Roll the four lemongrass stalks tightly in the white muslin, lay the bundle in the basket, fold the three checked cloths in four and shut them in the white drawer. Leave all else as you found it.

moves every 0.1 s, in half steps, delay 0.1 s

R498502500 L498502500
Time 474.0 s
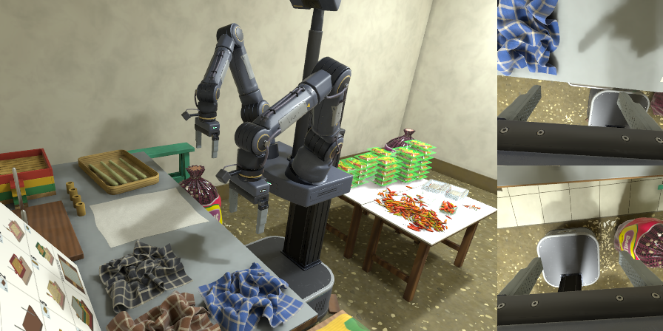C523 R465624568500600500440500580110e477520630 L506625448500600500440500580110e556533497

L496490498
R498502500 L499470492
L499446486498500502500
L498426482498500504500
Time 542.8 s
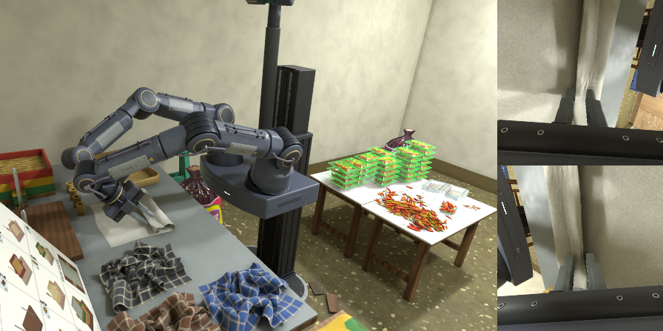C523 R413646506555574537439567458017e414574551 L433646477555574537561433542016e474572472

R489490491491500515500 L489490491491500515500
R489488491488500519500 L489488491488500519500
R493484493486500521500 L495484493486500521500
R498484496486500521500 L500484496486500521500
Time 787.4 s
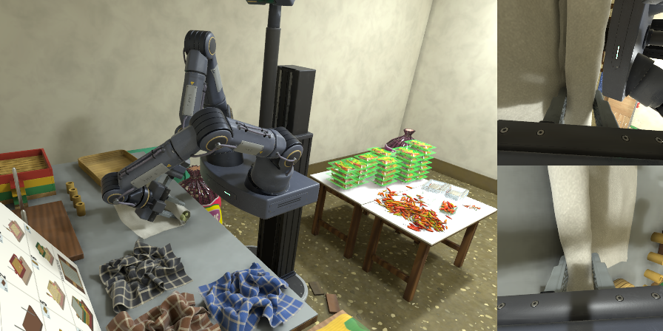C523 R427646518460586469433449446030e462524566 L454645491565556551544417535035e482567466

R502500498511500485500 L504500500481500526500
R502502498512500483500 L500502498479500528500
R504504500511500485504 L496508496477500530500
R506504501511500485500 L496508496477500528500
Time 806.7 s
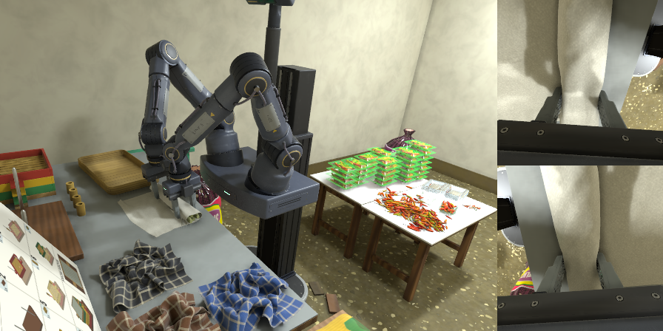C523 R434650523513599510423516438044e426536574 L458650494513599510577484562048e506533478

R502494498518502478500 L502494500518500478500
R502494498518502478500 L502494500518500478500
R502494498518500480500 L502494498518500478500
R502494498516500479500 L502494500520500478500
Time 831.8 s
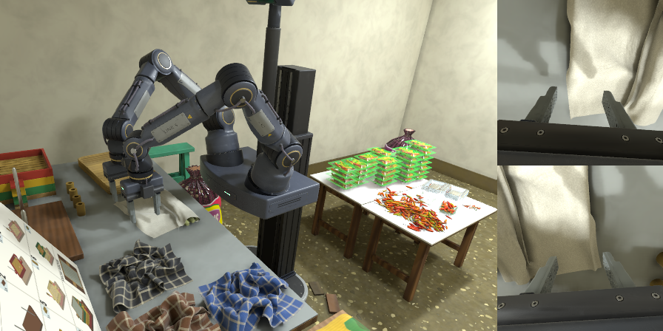C523 R407643503504600503422505437064e422544567 L431643473504600503578495563064e497540475

R487514489500496500495 L499518490500496500495
R489516489500496500500 L499518492500496500500
R491518491500498502495 L501518494500498500495
R496520496 L502520498
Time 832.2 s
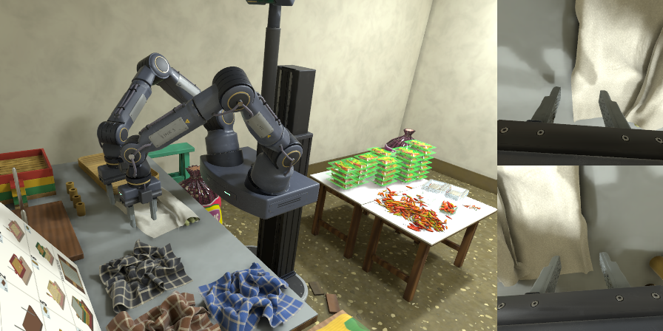C523 R404646500504600503424505435055e421547565 L431646471504600504576494565054e495543474

R500520498500498500495 L502520500500500502495
R502520500 L502518498
R502518500500500500495 L504514498500500500495
R502512500 L504510500
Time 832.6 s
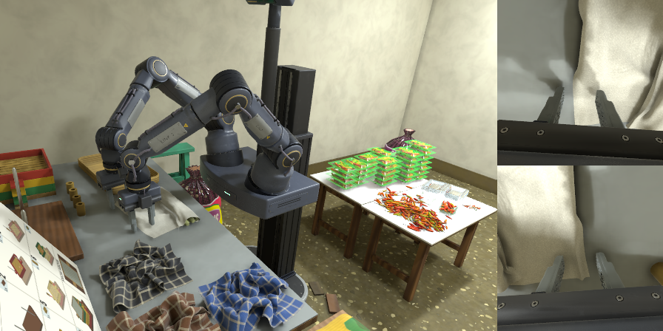C523 R403650500504600503425506434045e420549563 L430650471504600503575495565044e494544473

R504506500500500502495 L504506500500500500495
L502502500
R504502500500500500495 L504502500500500500495
hold
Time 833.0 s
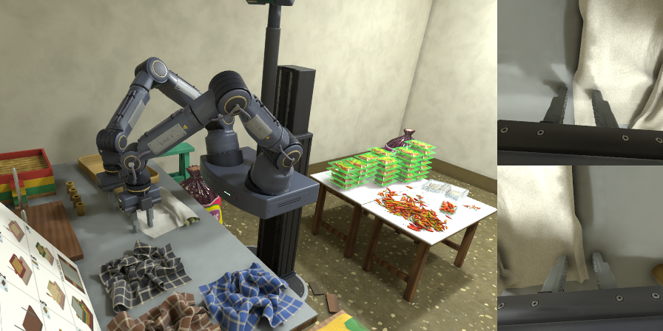C523 R403651500503600503425505434036e420550562 L430651471504600503575495565034e493545473

R504502500500500500494 L504502500500500500495
hold
hold
hold
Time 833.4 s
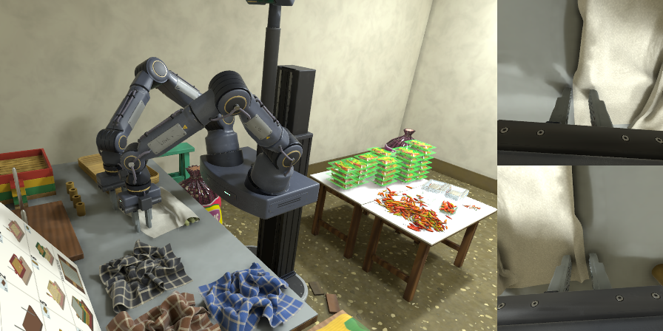C523 R403651500503600503425504434025e420550563 L430651471504600503575495565025e493545473

hold
R504502500500500498494 L504502500500500500494
hold
R504502500500500500494 L502502500500500500494
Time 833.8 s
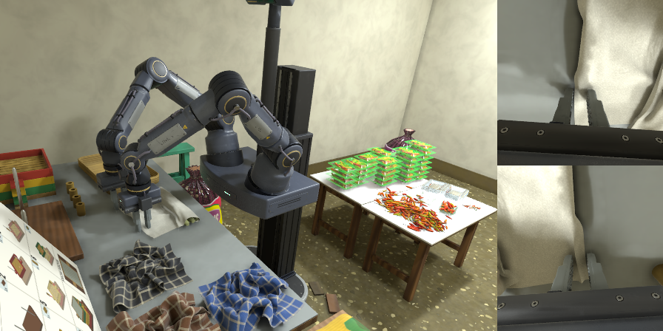C523 R403651500504600503425505434019e420550563 L430651471504600503575495565019e493545473

hold
R504502500502500500495 L502500500500500502496
hold
R502502500500500500497 L504502500500500500497
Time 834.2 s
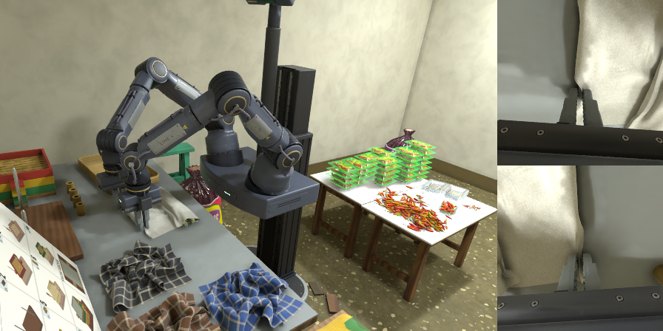C523 R404651500504600503425505434008e420550562 L430651471504600503575495565008e493545473

L504502500
R502506502500500500497 L502502500500500500497
hold
hold
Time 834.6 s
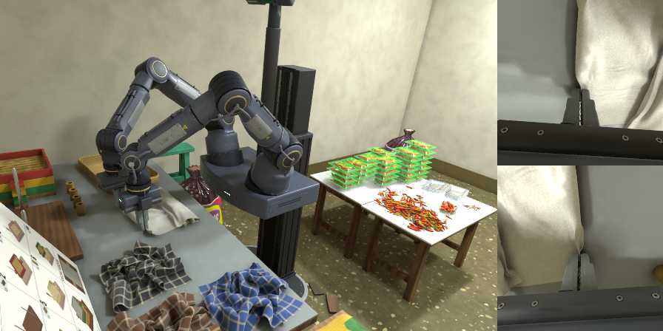C523 R404651499504600503425505434002e419550562 L430651471504600503575495565002e493545473

R502504502500500502504 L504502500502500500504
hold
hold
hold
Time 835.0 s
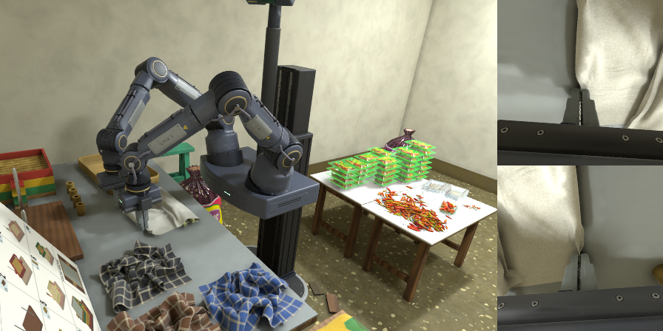C523 R404651500504600503425505434002e420550563 L430651471504600504575494565002e493545473

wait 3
R504494502 L504492500
R506484505500502500500 L506482501500502500500
R510468505500504500500 L508470505
R511460507 L511464507500502500500
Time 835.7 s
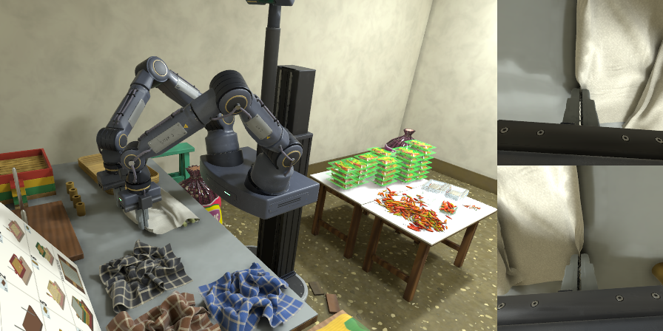C523 R404650500504600503425505434002e420549563 L431650471504600504575494565002e494544473

R515458509 L515460509
R517460510 L517462510
R519462512 L517466510
R523464514 L519468512
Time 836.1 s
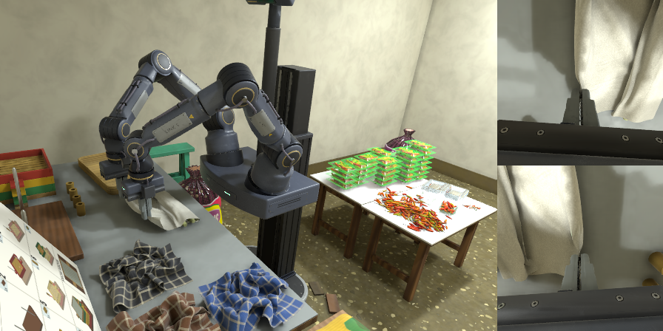C523 R406641502504600503424505436002e422543567 L433642473504600504576494564002e499539475

R525466516 L523468516498500502500
R527468517500500502500 L525470516
R528470519 L527472517
R530472521500500502500 L530474519500500502500
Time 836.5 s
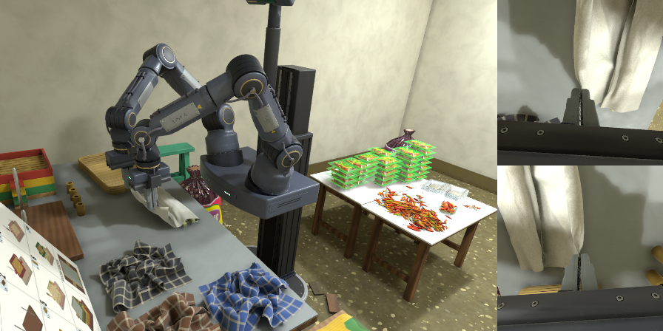C523 R410634505504600503424504436002e425538572 L437635476503600503576496564002e504534478

R532476523498500502500 L530478521498500504500
R532482521496500504500 L530484521498500504500
R532486521495500506500 L530488521496500504500
R534488523495500508500 L532488521495500506500
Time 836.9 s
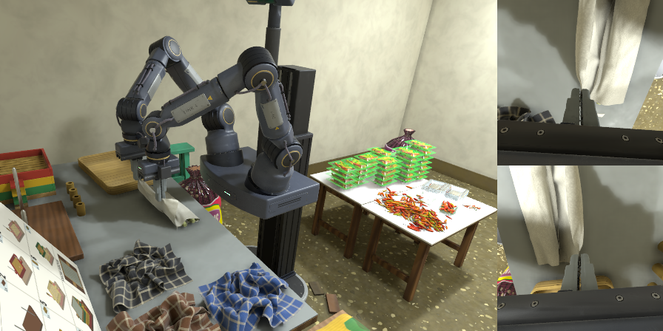C523 R416628509502600501424502436002e429532578 L442630480501600501576498565002e511529481

R536490525495500508500 L534490521495500508500
R538492526495500508500 L534494523495500508500
R536498525493500507500 L532498523493500507500
R536502523491500509500 L532500523491500509500
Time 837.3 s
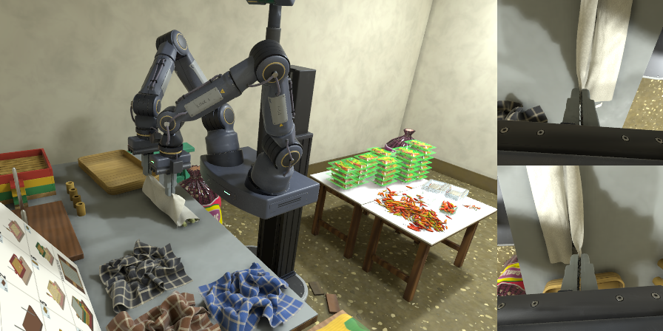C523 R423626514497600497424496436002e434527584 L449628484497600498576504565002e518525484

R534506523491500511500 L534504521491500511500
R534508523491500511500 L534508521491500513500
R534510523491500511500 L530510519491500511500
R534514521491500511500 L528512521491500511500
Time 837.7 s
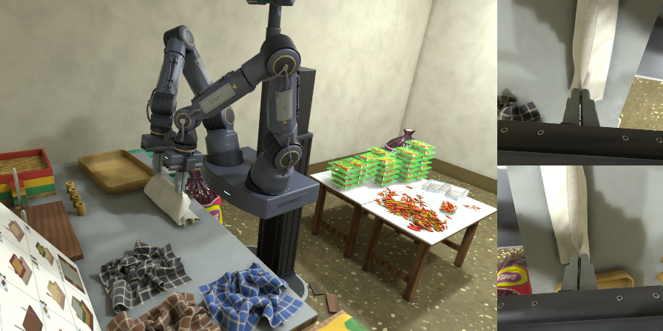C523 R430627520489599491424486436002e440523589 L455628489489599491576514564002e525521489

R532518521491500513500 L530516521489500513500
R530522521489500513500 L530520519489500513500
R528524519489500513500 L527524517489500513500
R527528517491500513500 L525526514489500513500
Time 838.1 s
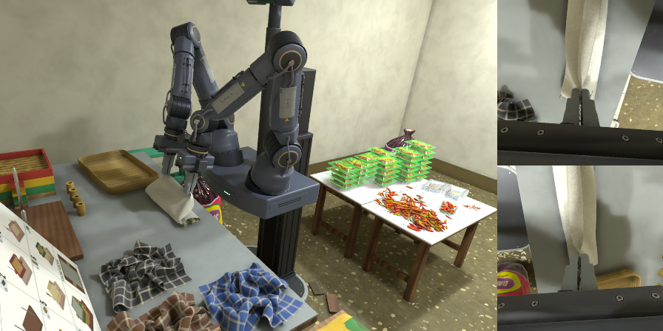C523 R436630524481597483426474438002e445520591 L460631493481597484574525562002e529519493

R525532516491500513500 L523530514489500513500
R523534514491500513500 L521532514491500513500
R521534512491500511500 L519532512491500511500
R517534510491502509500 L517532510491500509500
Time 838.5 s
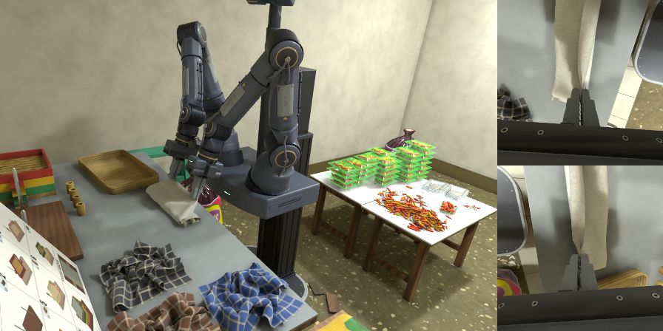C523 R440636528472593476429463440002e451518587 L465637497472593476571537560002e526518496

R513528507493502507500 L511526507493500507500
R510518505495500506500 L508518505497500506500
R508510503 L506510503
L504504500500500502500
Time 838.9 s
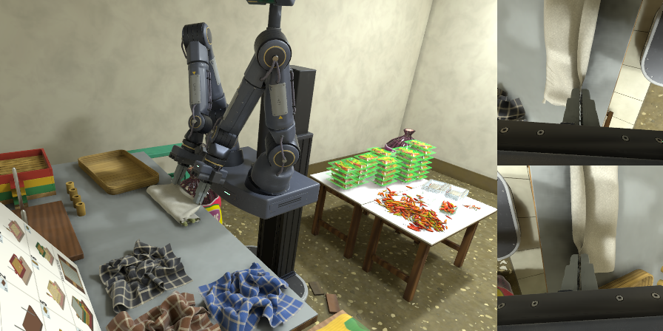C523 R443642529467590472431457442002e457519580 L467642498467590472569543558002e519519498

hold
hold
hold
hold
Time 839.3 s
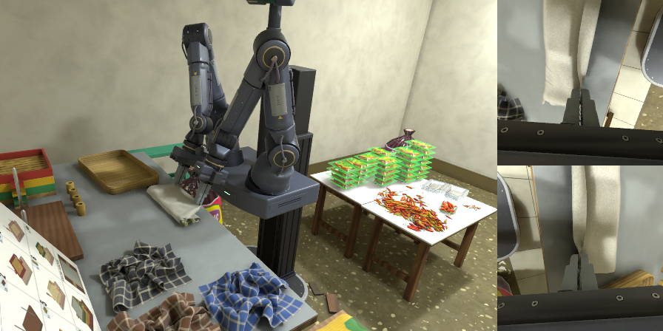C523 R443642529467590472431456442002e457519580 L467642498467590472569543558002e519519498

R504504500 L504506500
R506508503 L506510503
R508514505 L510514505
R510516505 L511516507
R512518505 L512518505
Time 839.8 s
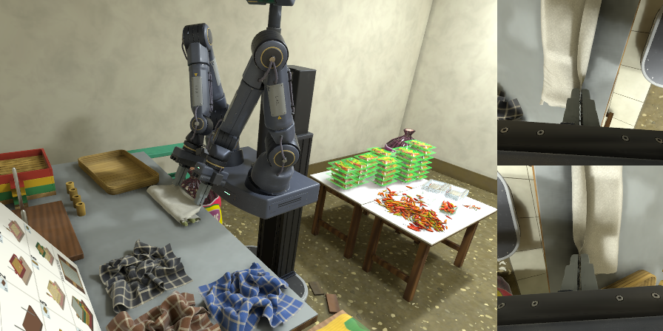C523 R443643530467590472431456442002e457519578 L467643499467590472569543558002e517519498

R510518503 L510520505
R508518503502500498500 L508520503502500498500
R506518503504500496500 L506520503502500496500
R506516501502500496500 L506516501502500496500
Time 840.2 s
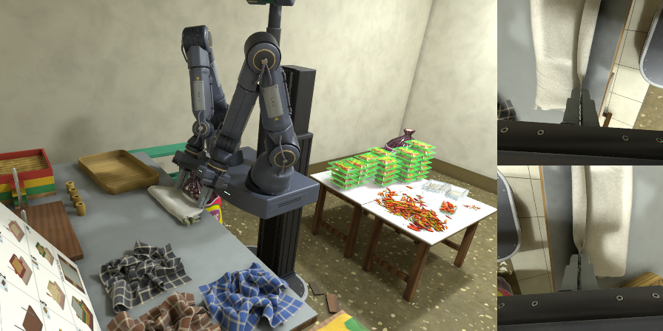C523 R445647531467590472431457442002e457521574 L469647500467590473569543558002e512521497

R504512500 L504512500
R504504500500500498500
hold
hold
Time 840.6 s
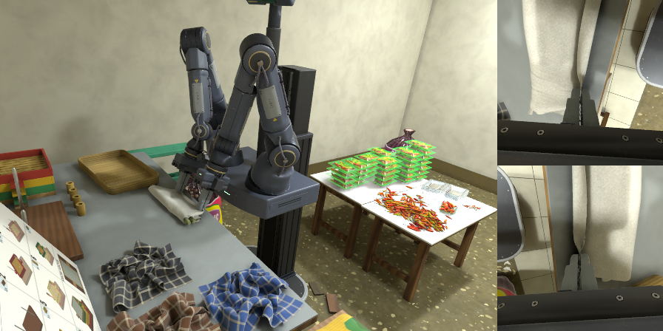C523 R445649531469591473430459441002e456522572 L469649500469591474570541559002e510522496

hold
hold
L504504500
hold
L504506498
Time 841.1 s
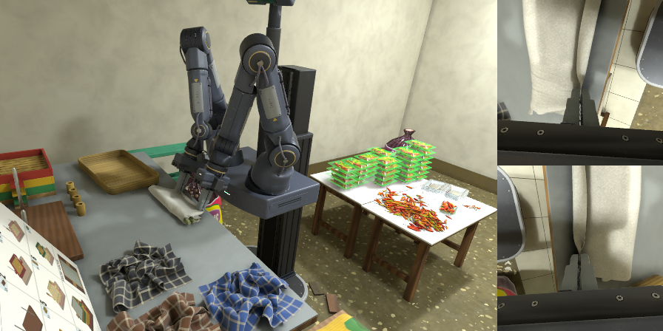C523 R445649531469591473430459441002e456522572 L469649500469591474570541559002e510522496

hold
hold
L504502500
hold
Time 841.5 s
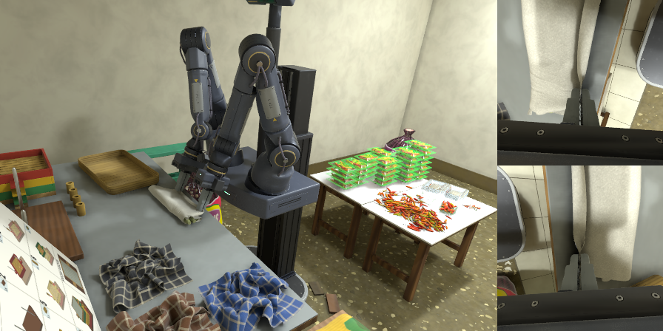C523 R445649531469591473430459441002e456522572 L469649500469591474570541559002e509522496

hold
R506502501502500500500 L504502502502500498500
R508502503504500498500 L506502503504500496500
R510500503505500494500 L508504503505500494500
R512500505505500492500 L512504503505500492500
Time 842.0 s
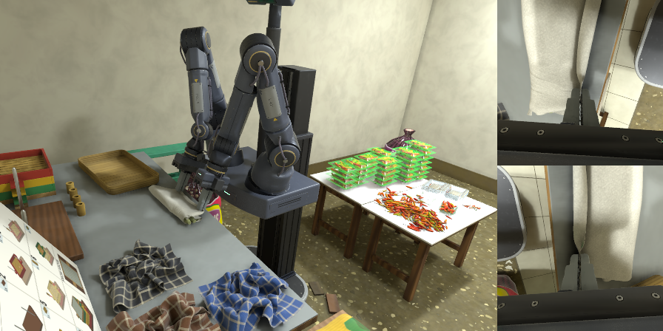C523 R445649532470592475430461441002e457522572 L469649500470592475571539559002e510522496

R512500505507500493500 L512504505507500493500
R512500505507500493500 L512502505507500493500
R512502505507500493500 L510502505507500493500
R511502507507500493500 L510502505507500495500
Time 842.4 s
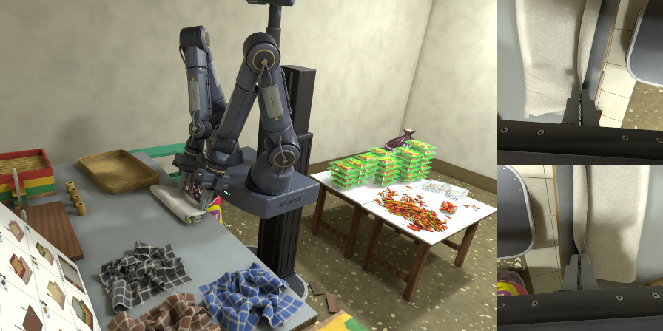C523 R447649532475594479428467439002e455521574 L471649501475595479573533561002e512521497

R510502505505500494500 L508504505504500496500
R508502505502500496500 L508504503502500496500
hold
L504504500
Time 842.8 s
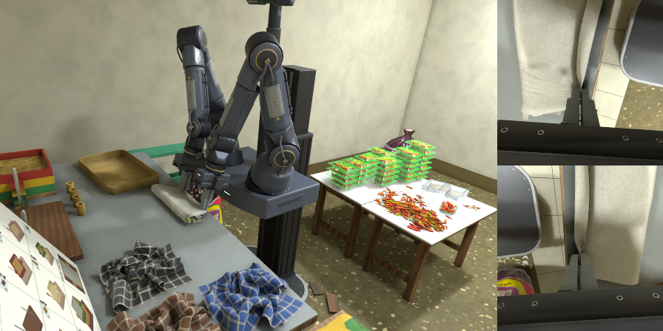C523 R448649534479596482427472438002e453521576 L472649502479596482574528562002e514521497

hold
hold
hold
hold
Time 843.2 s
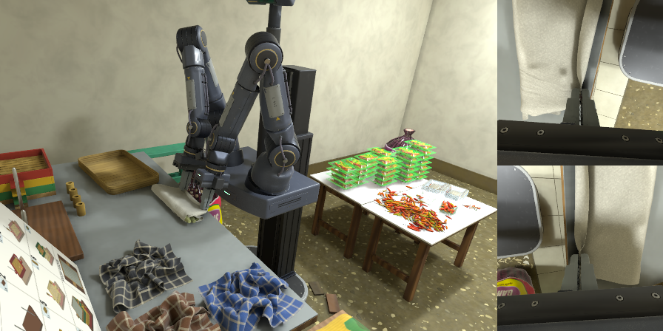C523 R449649534479596482426472438002e452521576 L472649502479596482574527562002e514521496

hold
hold
R504500500500500500520
hold
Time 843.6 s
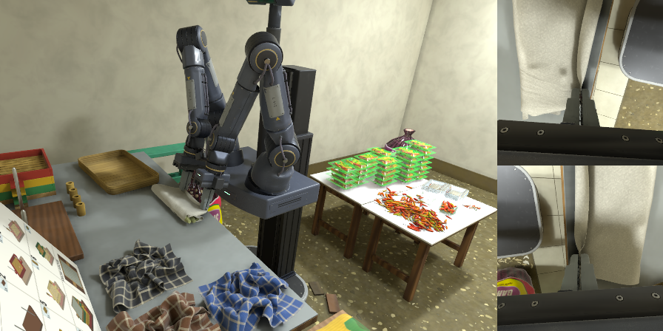C523 R449649534479596482426472438002e452521576 L472649502479596482574527562002e514521497

R504498500502500500500
R504496500504500498500
R504490500507500495500
R504484500507500491500
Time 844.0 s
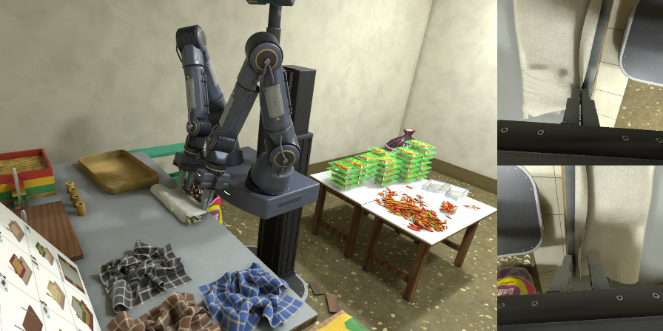C523 R449648534480596483426474438022e451521577 L472649502479596482574528562002e514521497

R502476500509500487500
R500470498511500485500
R495468491513500485500
R493470489513500485500
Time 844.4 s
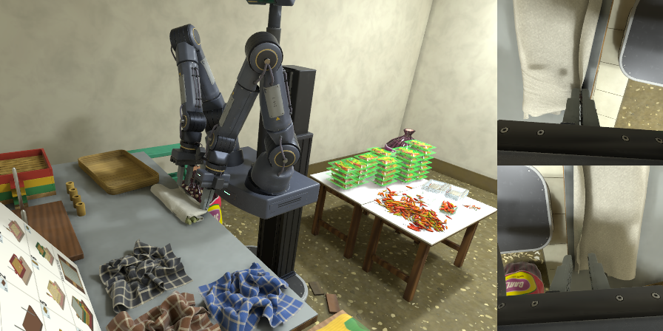C523 R448643534488599489424484436022e444522584 L472649502479596482574528562002e514521496

R495482491
hold
hold
R504502500500500500500
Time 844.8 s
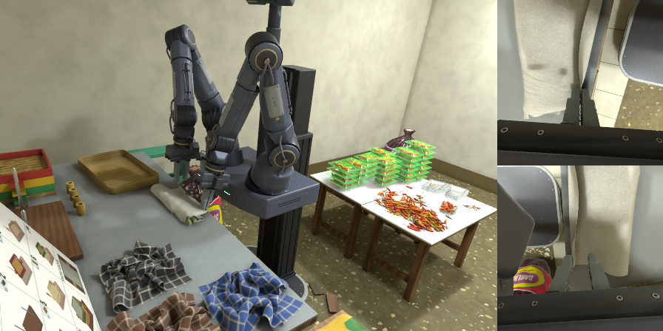C523 R447638532495600495424493436022e440523588 L472649502479596482574527562002e514521497

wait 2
R499500494502500500540
R493498489502502498540
R488496483502502496540
R484496480505502494540
